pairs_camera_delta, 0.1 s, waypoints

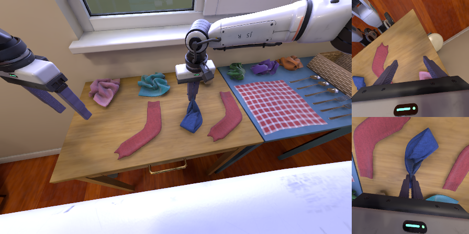R 72 -90 550, 4 48 88, -98 17 -5, 7. L -328 -18 388, 0 57 82, -97 -21 15, 90. Base. Head -8 55. Camera 1275, 0 -57 -82

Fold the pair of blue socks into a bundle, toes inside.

R: position x=+1 y=+3 z=-12 rotation rx=+6.2 ry=-0.1 rz=+0.1 grip=-1 | L: position x=+0 y=+0 z=+0 rotation rx=+0.0 ry=+0.3 rz=+0.4 | base forward=+0 left=+0 turn_left=+0.0 | head pan=+0.2 tilt=+0.0
